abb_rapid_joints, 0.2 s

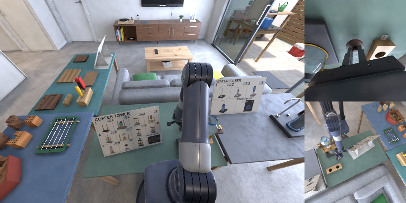R joints 8 58 107 -76 18 135, 435 -121 53, 12 -32 -94, 94 35 0, 18. Torso joints 542. Base. Camera 20 147 845, 66 -5 -75, -8 -100 0
MoveAbsJ [8.1,58.0,107.1,-75.6,18.2,134.6], vmax, fine, tool0;
g_MoveTo 18.0;
Set_torso [541.8];
Set_base [0.0,0.0,0.0];

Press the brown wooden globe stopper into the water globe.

MoveAbsJ [8.9,49.9,109.0,-58.5,19.5,113.3], vmax, fine, tool0;
g_MoveTo 0.4;
Set_base [-0.1,-0.1,0.0];
